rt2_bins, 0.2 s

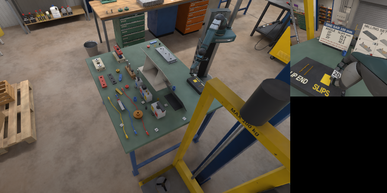R 650 -425 99, 41 16 -90, 36 -93 0, 23, tips 15 27 124, 21 65 125, 4 65 126. Base. Camera 1825 -1012 1226, -63 4 -77, 7 100 0

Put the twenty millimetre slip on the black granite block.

0 139 132 120 128 129 133 233 128 128 128 128 128 128 128 128 128 128 128 128
